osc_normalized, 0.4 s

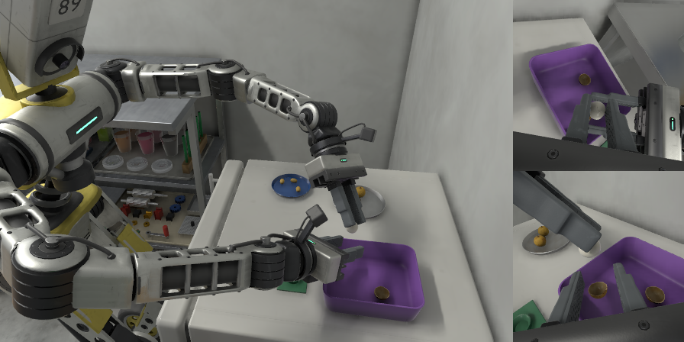R 668 -77 925, 59 71 -38, 80 -58 17, 38. L 674 -55 975, 43 -64 -63, -62 -72 31, 19. Base. Camera 651 -635 1467, -22 80 -56, 97 24 -3

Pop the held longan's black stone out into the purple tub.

[0.000, 0.000, 0.000, 0.000, 0.000, 0.000, 0.32, 0.000, 0.000, 0.000, 0.000, 0.000, 0.000, 0.69, 0.000, 0.000, 0.000]
